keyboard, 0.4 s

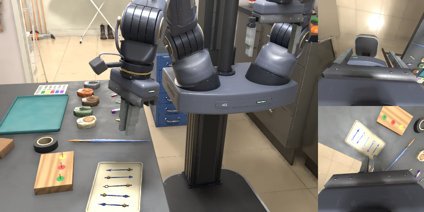R -66 351 604, -16 99 -7, -66 -6 75, 13. L 291 230 798, 0 100 0, -98 0 -21, 110. Camera 484, 1 44 90, 100 -1 0

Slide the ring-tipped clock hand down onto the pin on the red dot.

R> a1 f41 s25 k2 e15 j2
